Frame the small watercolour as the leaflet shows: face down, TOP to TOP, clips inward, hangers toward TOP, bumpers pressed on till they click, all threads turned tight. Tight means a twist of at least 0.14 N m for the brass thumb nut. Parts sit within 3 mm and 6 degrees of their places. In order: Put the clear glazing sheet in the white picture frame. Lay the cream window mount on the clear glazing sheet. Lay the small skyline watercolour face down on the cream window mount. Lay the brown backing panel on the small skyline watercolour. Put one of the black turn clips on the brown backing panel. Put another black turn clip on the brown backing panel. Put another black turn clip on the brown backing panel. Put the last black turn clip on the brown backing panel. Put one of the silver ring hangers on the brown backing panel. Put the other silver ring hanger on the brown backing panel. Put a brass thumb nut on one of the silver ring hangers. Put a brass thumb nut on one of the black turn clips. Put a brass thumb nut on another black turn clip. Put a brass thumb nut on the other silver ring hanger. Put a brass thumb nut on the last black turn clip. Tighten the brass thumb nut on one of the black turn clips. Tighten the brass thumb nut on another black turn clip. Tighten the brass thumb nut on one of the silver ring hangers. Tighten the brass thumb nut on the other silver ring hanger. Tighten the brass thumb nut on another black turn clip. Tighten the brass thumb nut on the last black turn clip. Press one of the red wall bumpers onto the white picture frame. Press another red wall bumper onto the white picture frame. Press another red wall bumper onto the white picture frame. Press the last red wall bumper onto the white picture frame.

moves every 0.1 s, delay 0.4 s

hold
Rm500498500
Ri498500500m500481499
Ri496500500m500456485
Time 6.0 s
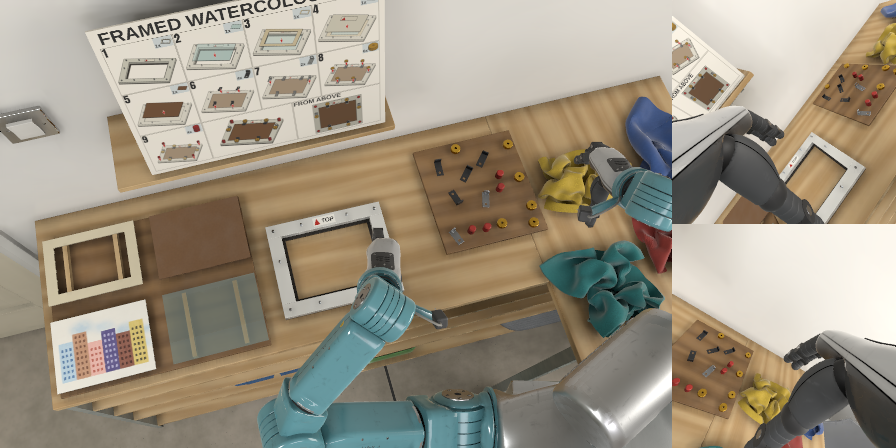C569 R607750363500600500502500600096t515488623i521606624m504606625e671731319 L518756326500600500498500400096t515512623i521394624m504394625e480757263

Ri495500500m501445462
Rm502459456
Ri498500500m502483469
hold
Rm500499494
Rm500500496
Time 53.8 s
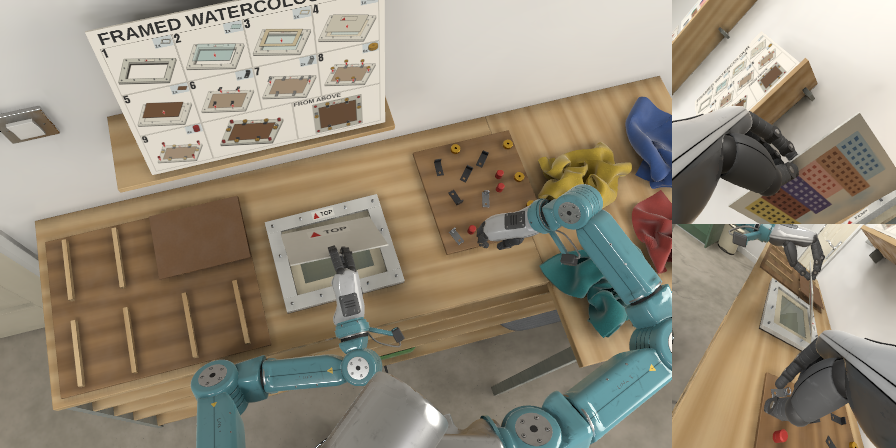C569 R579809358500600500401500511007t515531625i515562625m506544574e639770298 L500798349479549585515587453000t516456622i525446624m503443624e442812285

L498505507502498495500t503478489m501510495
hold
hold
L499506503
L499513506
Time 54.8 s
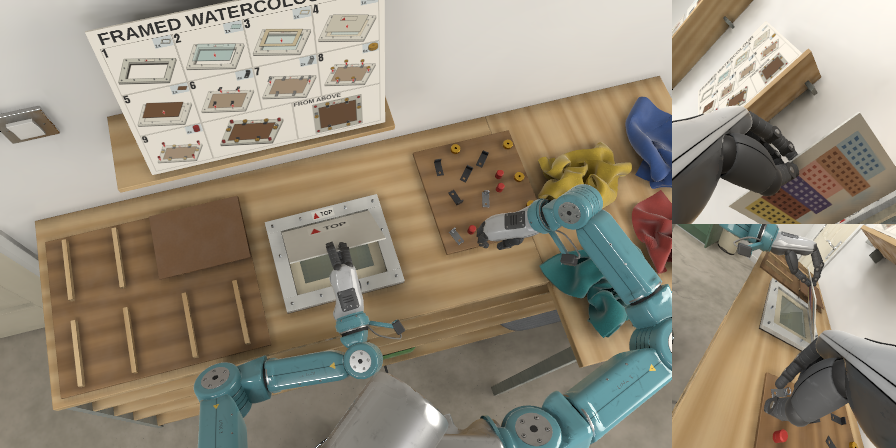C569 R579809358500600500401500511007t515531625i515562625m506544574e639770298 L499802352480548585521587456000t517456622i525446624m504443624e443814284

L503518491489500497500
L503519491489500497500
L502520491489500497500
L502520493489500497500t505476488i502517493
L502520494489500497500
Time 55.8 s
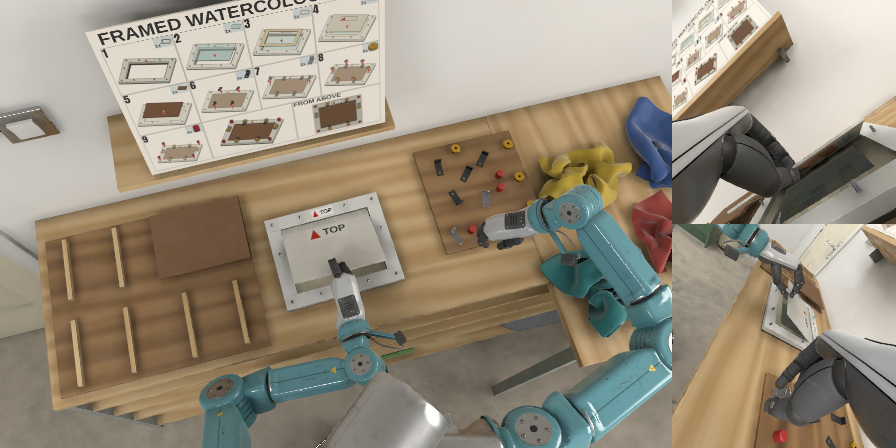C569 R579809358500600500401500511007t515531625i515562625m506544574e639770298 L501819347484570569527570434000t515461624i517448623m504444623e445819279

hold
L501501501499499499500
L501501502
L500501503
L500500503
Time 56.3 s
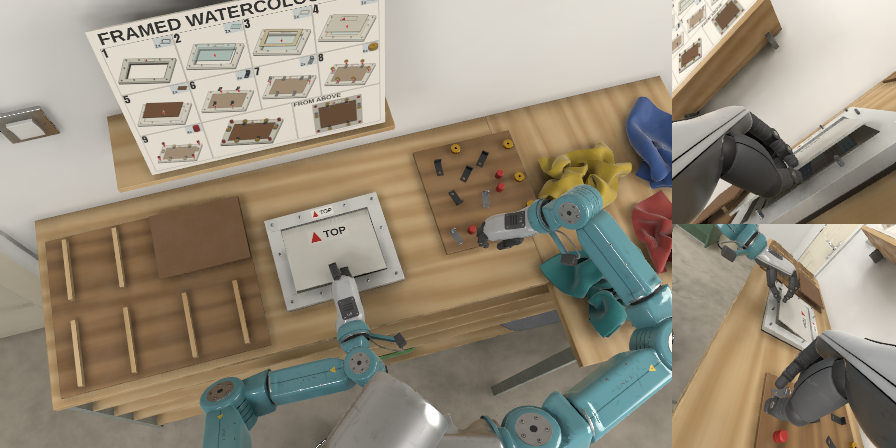C569 R579809358500600500401500511007t515531625i515562625m506544574e639770298 L501824345486576563528564429003t516464624i521449623m504444623e445820278

hold
hold
hold
L500501502496505502500t502483494i500505498m500504499
L501500502493509505500t499500500i500501500m500501500
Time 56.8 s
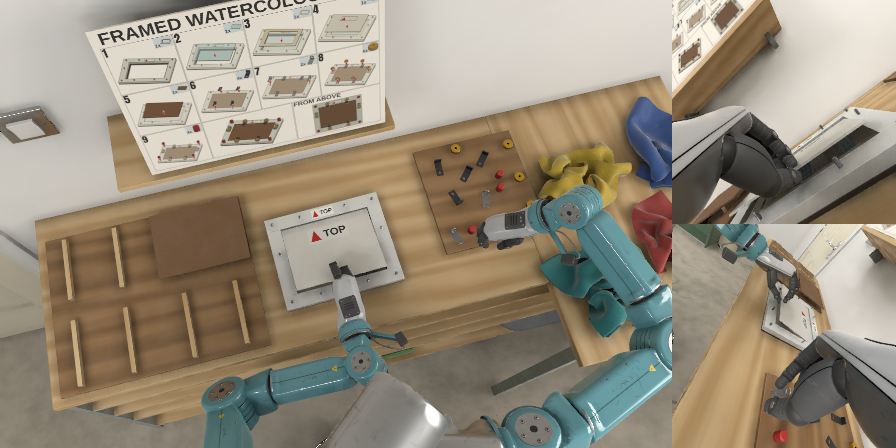C569 R579809358500600500401500511007t515531625i515562625m506544574e639770298 L501824346485576563528565429003t516464624i520448623m504444623e446820278

L501498503490507503500t500501500i500499500m500499500
L500497504488503499500t500501500i500499500m500497500
L500497505487501497500t500501499i500498500m500496500
L499497505486500497500t500501499i500497500m500496500e504492508
L499497504486500497500t500507499i500488501m500490501e505492509
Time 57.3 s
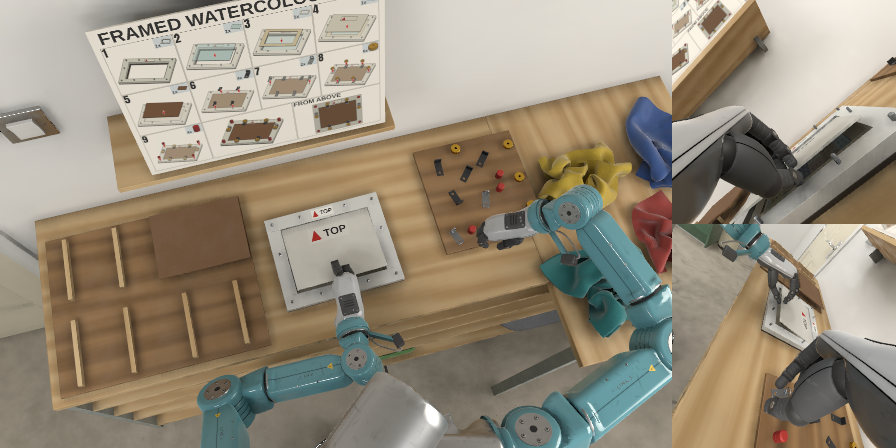C569 R579809358500600500401500511007t515531625i515562625m506544574e639770298 L501824347486579560520561423005t516466625i520447624m504445623e444819279

L499498504487500496500t500512499i501479501m500486502e506494507
L500499503488500497500i501481501m500489502
L500499501490500498500i501492501m500495501
L500500499492500498500t499500500i500500501
L500500498493500498500
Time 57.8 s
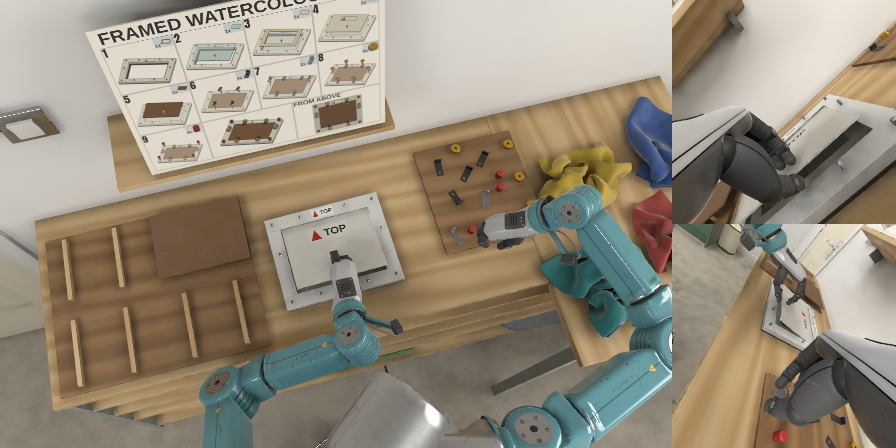C569 R579809358500600500401500511007t515531625i515562625m506544574e639770298 L501823348491592539521540411020t516473624i520439624m504436623e446816283

L500499497
L501498496
L501497495
L501494495
L501488496
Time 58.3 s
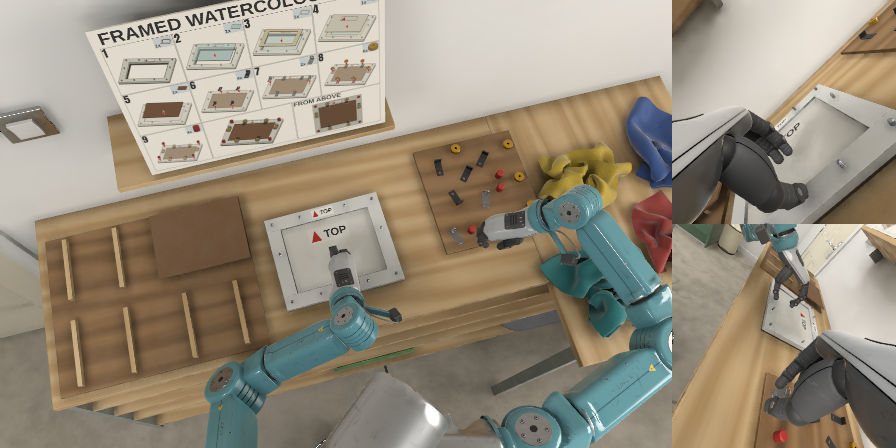C569 R579809358500600500401500511007t515531625i515562625m506544574e639770298 L501823347495597524522524406037t515480624i521428625m504428625e449814285

L499484498499503500500t500498500i500503500m500502500
L486490501494517500500t500496500i500505500m500504500e474493501
L471497504490533500500t500496500i500505500m500504500e441485497
L460500504487544501500t500496500i500505500m500504500e429478492
L457499504486549502500t500497500m500504500
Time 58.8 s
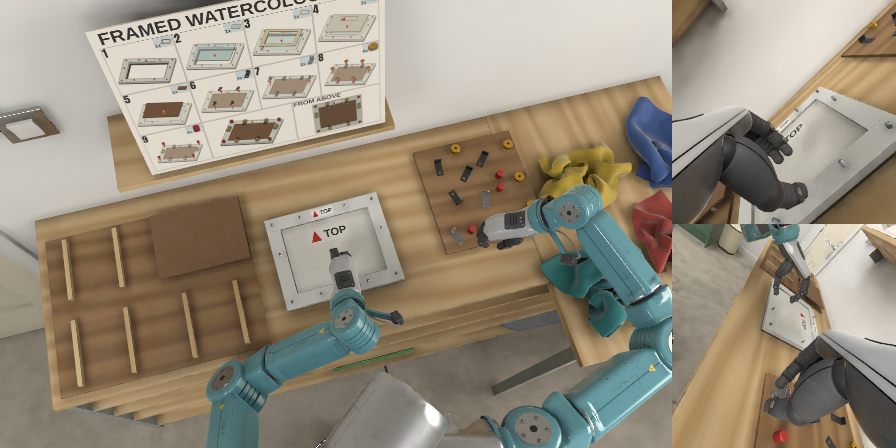C569 R579809358500600500401500511007t515531625i515562625m506544574e639770298 L502819345495597524522524405036t515479624i521428625m504428625e450814285

L458498505487551504500t500497500
L458498505488551506500t500497500
L459499505490551508500t500499500i500502500
L459499504492551510500t501492498i500507498m500502499
L460500503494551512500t501500500i500501500m500499500
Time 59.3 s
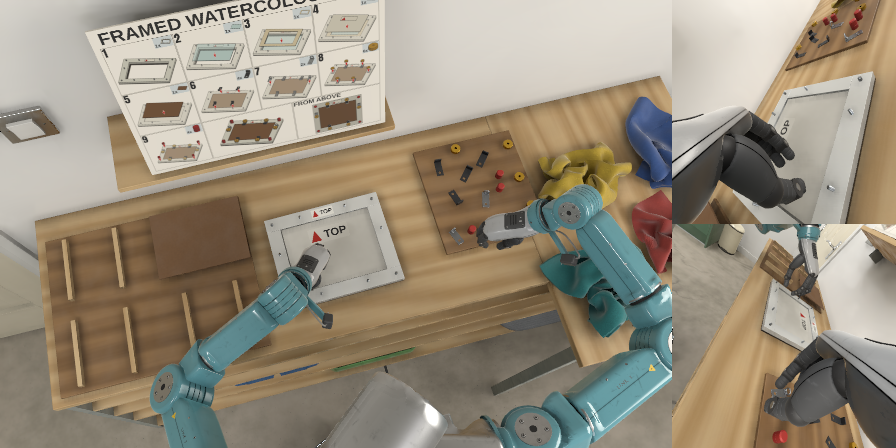C569 R579809358500600500401500511007t515531625i515562625m506544574e639770298 L485818346501600504456504410024t515474624i521435625m504434625e426805283

L461500502496551514500t500495499i500503499m500502500
L460500501499551515500t499502501i500496501m500500501
L460500500502552515500t500499500i501500500e499474508
L458501500505552514500t500502501i500497501e488471500
L457501499508551513500e480472494
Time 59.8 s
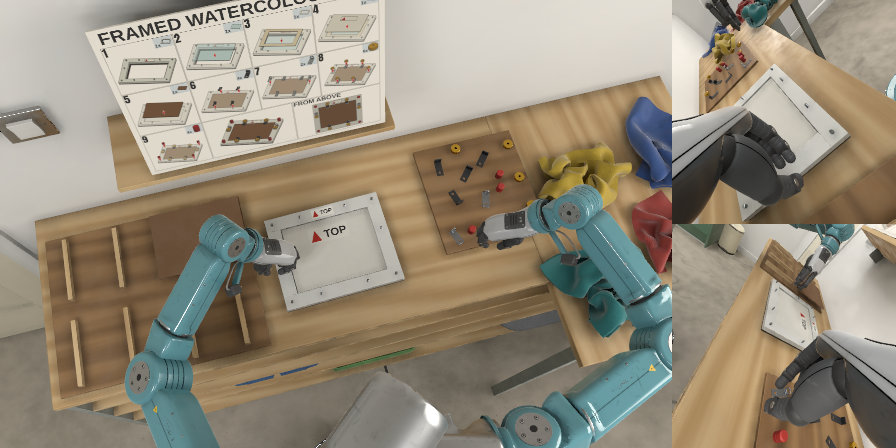C569 R579809358500600500401500511007t515531625i515562625m506544574e639770298 L463818348480598496404480482017t516469623i521439625m504436624e418790288

L457501499510550511500e474479485
L458502498511549510500i500499500
L464503499509541507500
L473505499507531504500
L486504500504517502500
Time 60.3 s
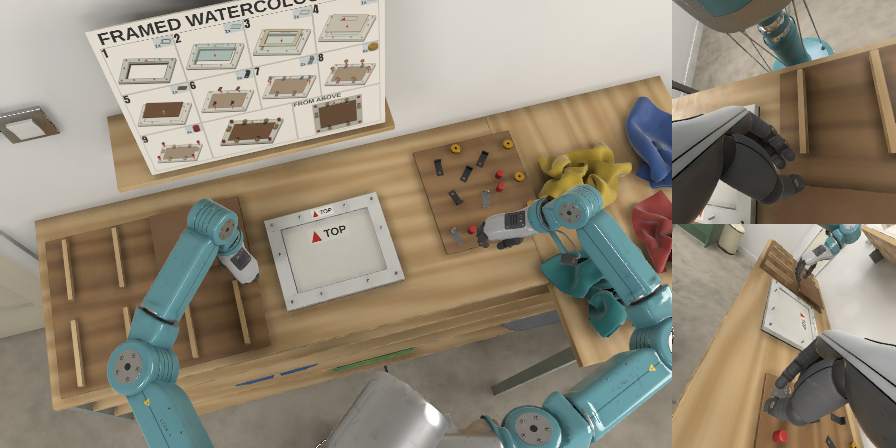C569 R579809358500600500401500511007t515531625i515562625m506544574e639770298 L441817349468589531435455561019t515470624i521436625m504436625e415776290

L495502500502506501500
hold
hold
L499507503
L498515505
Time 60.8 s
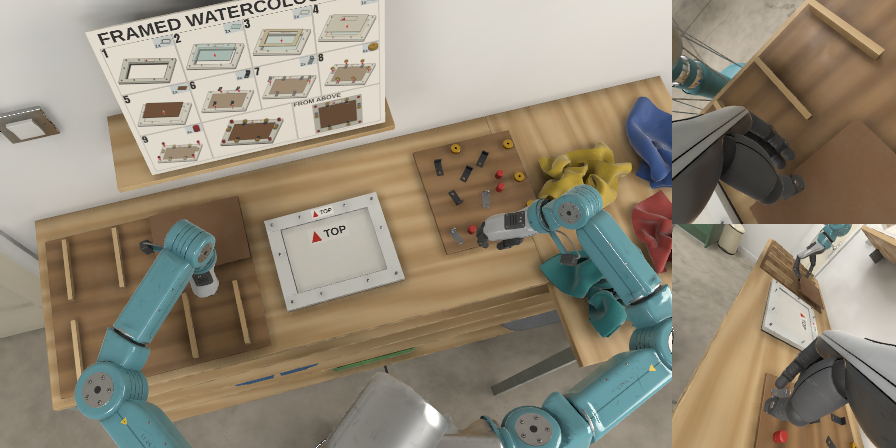C569 R579809358500600500401500511007t515531625i515562625m506544574e639770298 L428819350485581556479442579020t515471624i521436625m504436625e404774281

L499518504
L499515502
L499508504
L498503508
L498500509
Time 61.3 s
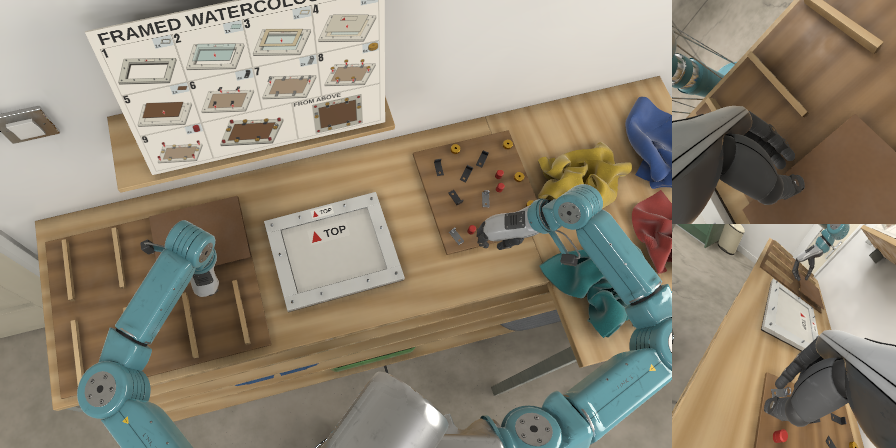C569 R579809358500600500401500511007t515531625i515562625m506544574e639770298 L427823351485581557479441578020t515471624i521436625m504436625e404775281

L498499508501500500500
L499498504504500501500
L500495500507500502500t500498500m500502500
L501493497510500503500t500496499i500503499
L501492496511500503500t501490498i500507498m500503499
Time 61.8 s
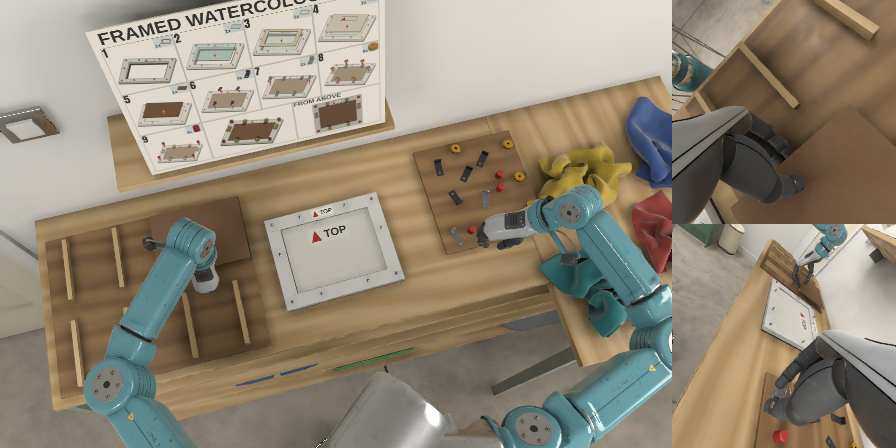C569 R579809358500600500401500511007t515531625i515562625m506544574e639770298 L426826354485581557479442578020t515471624i521436625m504436625e406776283

L501492496511500502500t502482494i500512496m500505497
L501491497509500502500t502482493i500512496m500506497
L500489497507500502500t502481491i499513495m500507497
L500488498505500501500t502483492i499515494
L500488500504500501500t502483492i499516493m501507497e496492497
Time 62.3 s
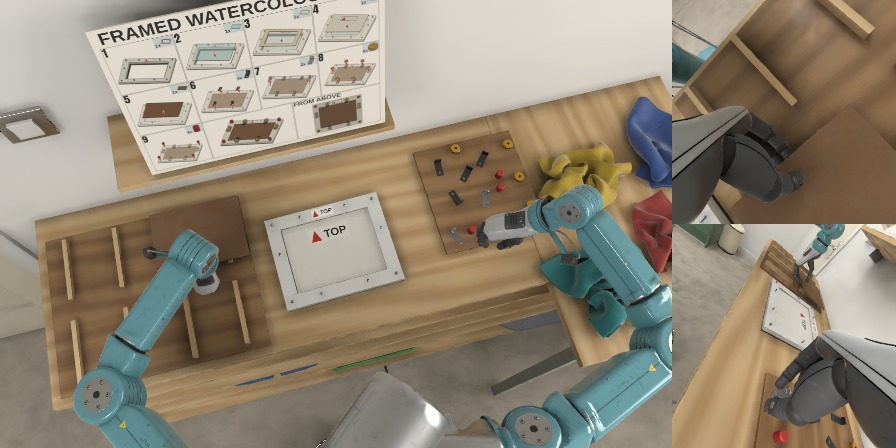C569 R579809358500600500401500511007t515531625i515562625m506544574e639770298 L426823354482571568482429569010t516464623i521440624m504438625e402777279

L500487502t502483492i499516493m501508497
L499485503501500500500t502482492
L499483505t502481491i499516493m500507498
L497479510503500501500t502480491
L498474514505500502500
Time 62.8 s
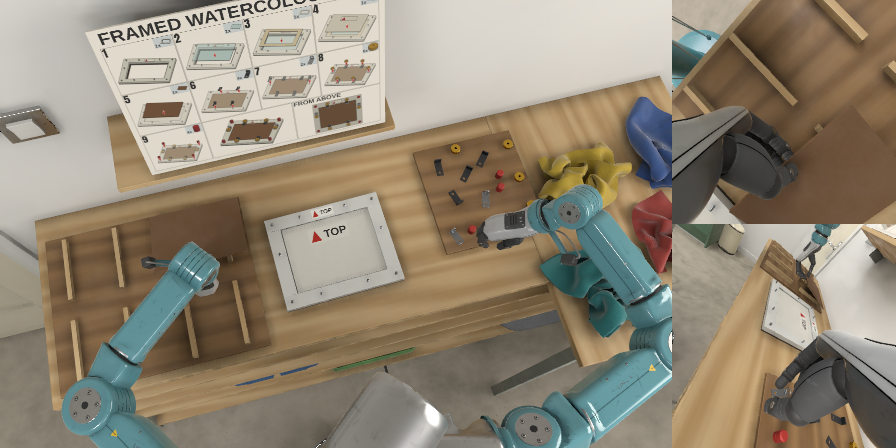C569 R579809358500600500401500511007t515531625i515562625m506544574e639770298 L426816354480562576484422560000t516457621i521444623m504442623e398775275

L509473514506500502500t502479490i499516493m500507497
L524475510506500501500
L542485501505499501500t503477489
L556494493503499501500
L563500489502500501500
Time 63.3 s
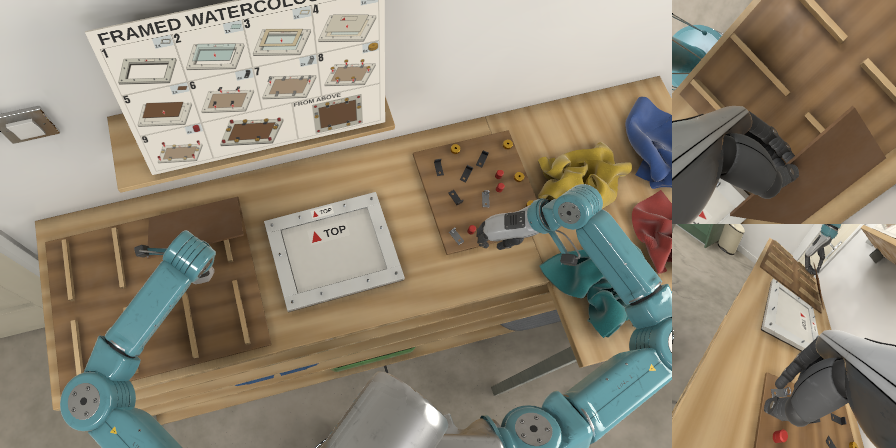C569 R579809358500600500401500511007t515531625i515562625m506544574e639770298 L426805358479558579485419556000t516458622i521445623m504444623e399770277

L564500488502500501500
L563500488502499500500
L563500488502499500500
L564500488e542496524
L564500488502500500500e543483522
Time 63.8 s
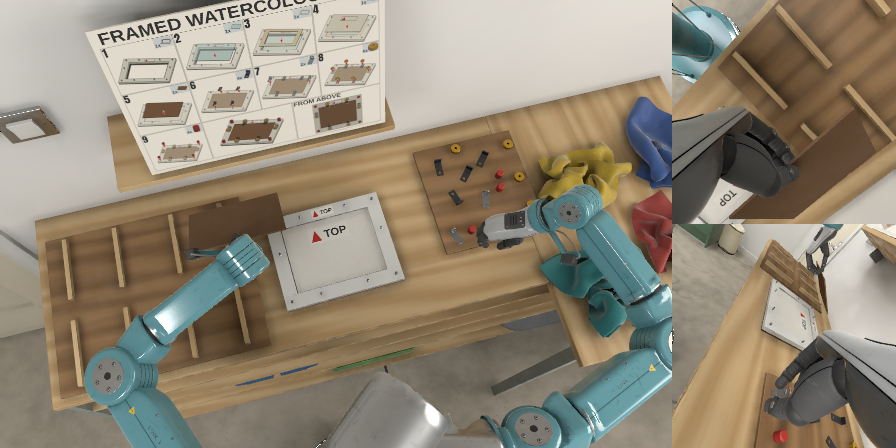C569 R579809358500600500401500511007t515531625i515562625m506544574e639770298 L452800357478552582487415551000t516458622i520445623m504445623e409769286

L560502489e542475518
L552505490501500500500e541482514
L539507492
L526509495
L513506498
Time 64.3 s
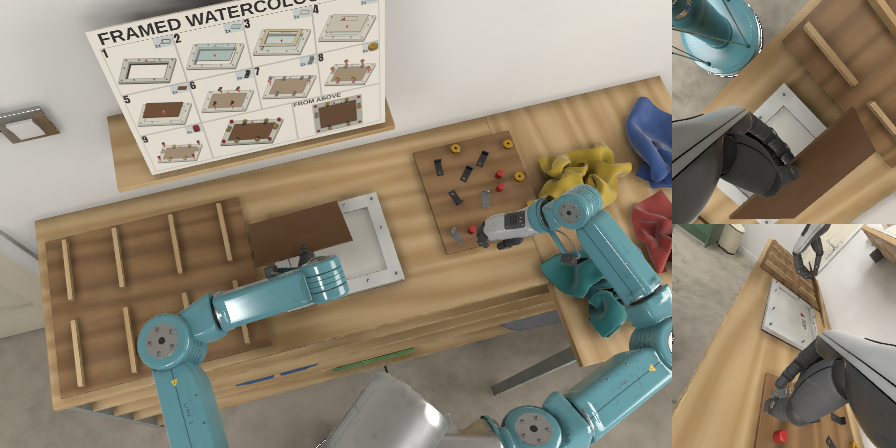C569 R579809358500600500401500511007t515531625i515562625m506544574e639770298 L485800351477549584486413547000t516458622i520445623m504445623e429766299

L504502499
hold
hold
hold
hold
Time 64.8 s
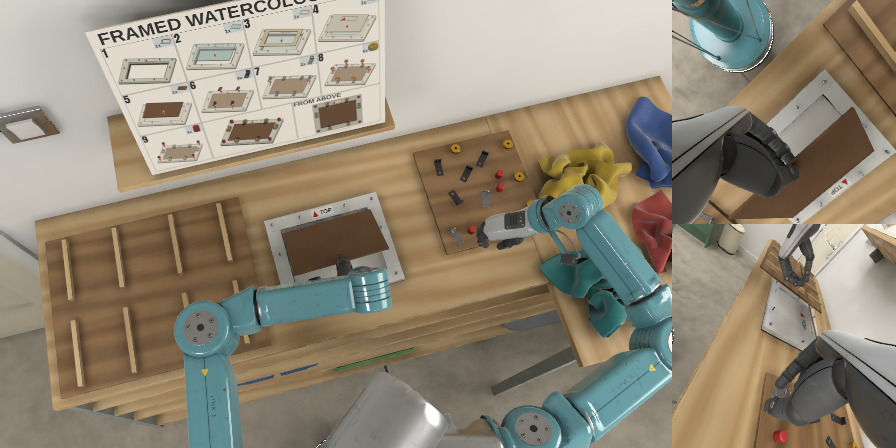C569 R579809358500600500401500511007t515531625i515562625m506544574e639770298 L500803348476549584486413547000t516458622i520445623m504445623e444763304

L499508505500500502500
L497514509500500503500
L497514509
L498510507500500501500t502476488i500516493
L499509504497500500500
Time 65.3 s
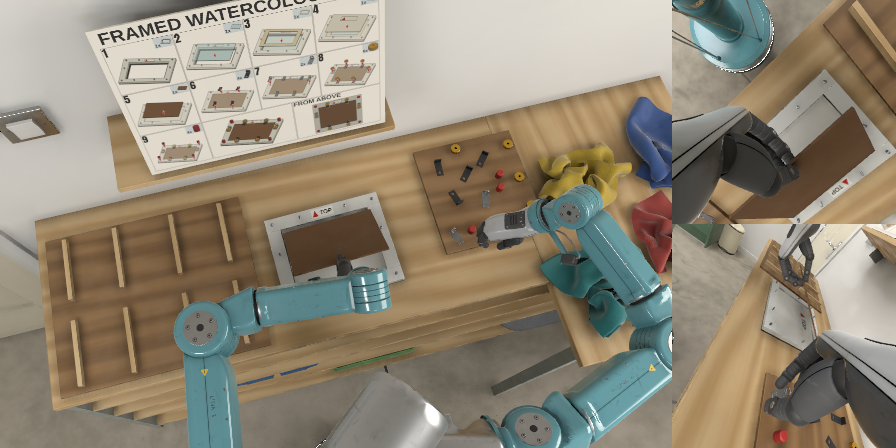C569 R579809358500600500401500511007t515531625i515562625m506544574e639770298 L500803348476549584486413547000t516458622i520445623m504445623e444763304

L500510501494500498500
L501513497490501497500
L501517495487500496500
L501520495486500496500
L501520495486500496500
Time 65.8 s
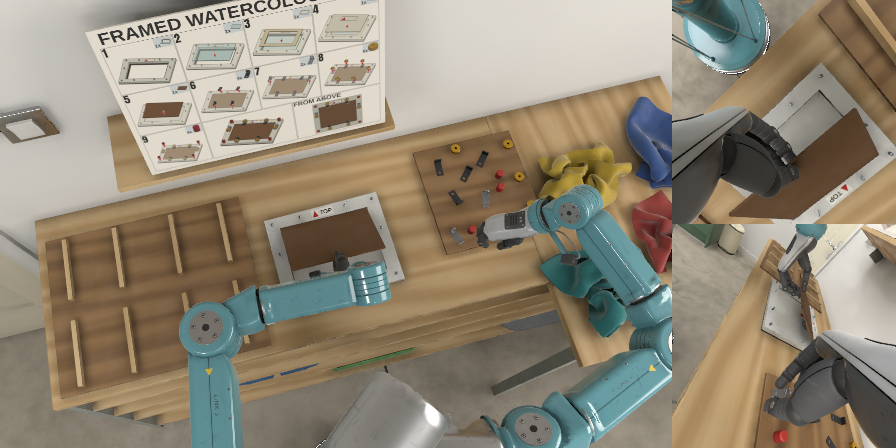C569 R579809358500600500401500511007t515531625i515562625m506544574e639770298 L499810351475551582488414550000t516458622i522445623m504445623e445765304

L501519497487500496500t501478489i497518492m501508496
L501517498489500497500
L500510498493500498500
L500504499t501480491i497521490m500511495
hold
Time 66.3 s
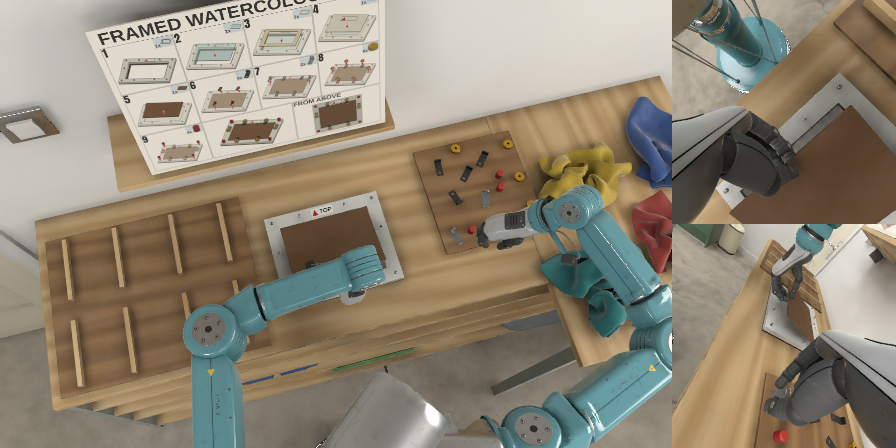C569 R579809358500600500401500511007t515531625i515562625m506544574e639770298 L500820348480570568483429568000t517456621i523444624m504443624e446771304

hold
L502501501497499499500t503485494i502517493m501509496
L503502502495498497500t502495498i503506498m501503499
L503501503492498496500t501500500i501500500m500499500e505495501
L501499503489499496500t500502500i499499500m500499499e506489502
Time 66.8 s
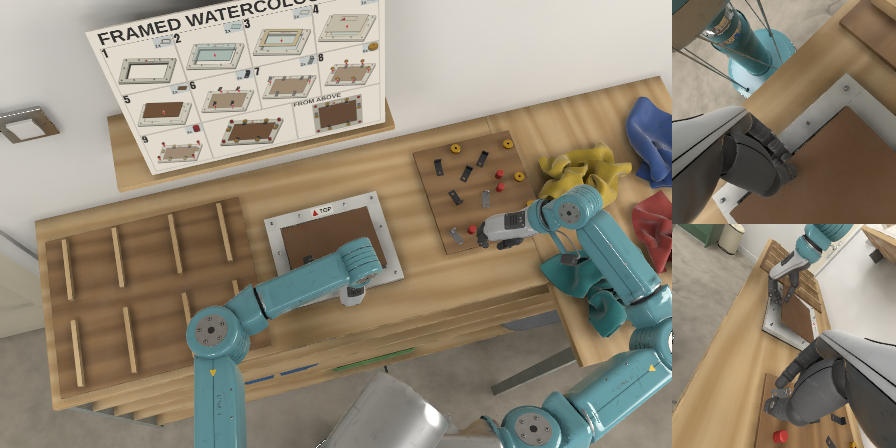C569 R579809358500600500401500511007t515531625i515562625m506544574e639770298 L500823347481576563481435573000t514456621i517442625m503442625e447774303

L499498504487500496500t500503500i499500499m500499499e508487502
L499498505486500496500t500503500i500500499m500499499e512489502
L499498506486500496500t500508501i500497499m500496499e516494501
L499499505487500496500t501518503i501491500m501490499e518499501
L499500504488500496500t501523503i502488499m501488499e517499501
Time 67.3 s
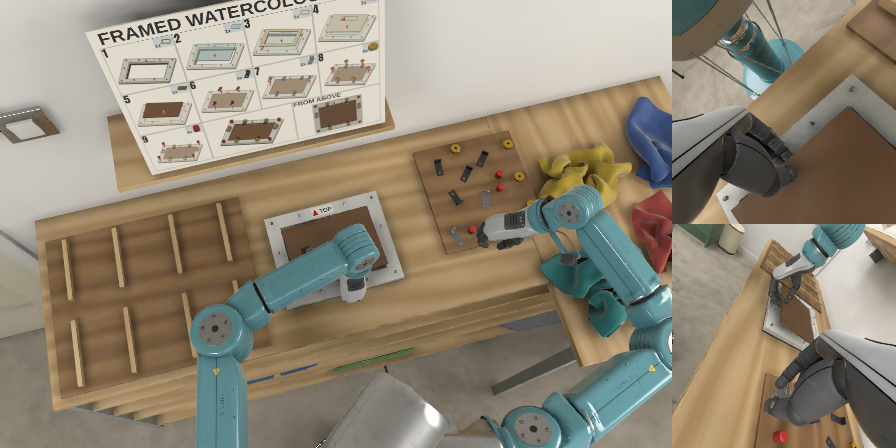C569 R579809358500600500401500511007t515531625i515562625m506544574e639770298 L501824348484584552476445580004t515457621i518438626m503439626e449772304

L499500502490500497500t501517502i503490500e516498501
L500500500492500498500t500506501i502497500m500497500
L501500499494500498500t500499500m500501500
L501500497i500503500m500502500
L501499496499500500500m500502500
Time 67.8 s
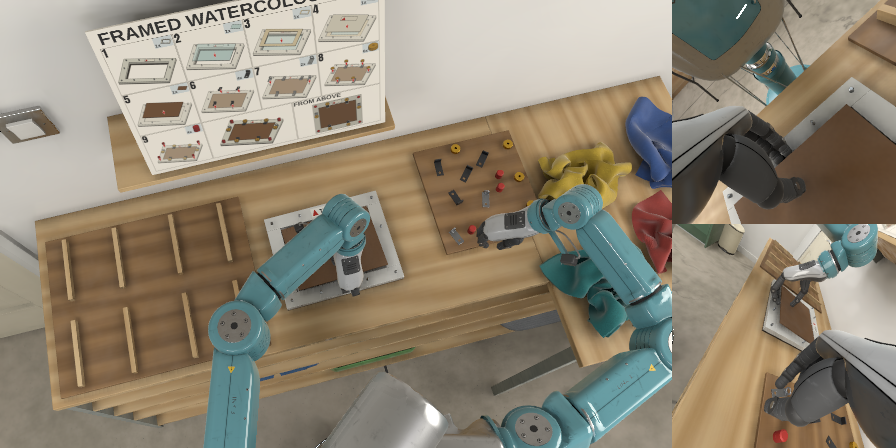C569 R579809358500600500401500511007t515531625i515562625m506544574e639770298 L501824349491595531473468591035t515477624i520427625m504427625e457769305

L501496495i500502500
L501493496e496494500
L501488497e496491500
L500483497500499500500
L496479497499498500500
